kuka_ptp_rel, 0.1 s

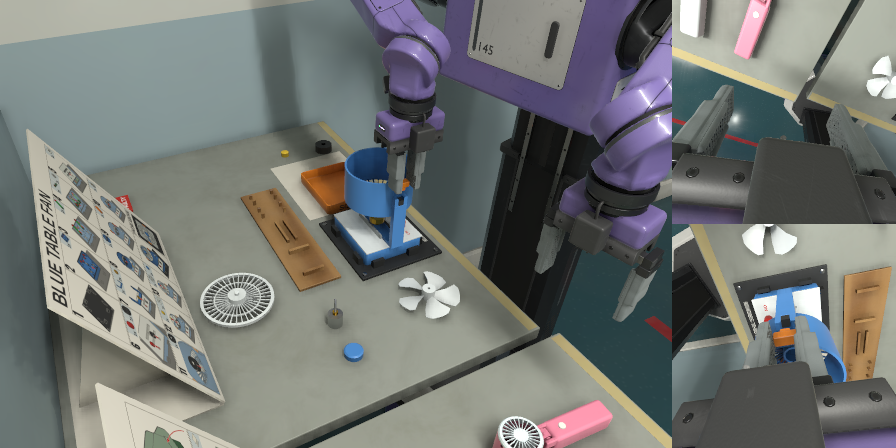R joints 122 12 60 110 -45 -71 25, 387 9 178, 0 0 -100, 97 -22 0, 23. L joints 164 17 -9 123 -10 -46 16, 410 334 207, 0 0 -100, 0 -100 0, 94. Torso joints 784. Base. Camera 945 518 668, -50 -61 -61, -77 63 0

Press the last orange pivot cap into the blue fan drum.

R: PTP_REL {A1 -0.21, A2 -0.22, A3 -0.19, A4 -0.05, A5 -0.35, A6 0.34, A7 0.06}
R: GRIP(0.0)
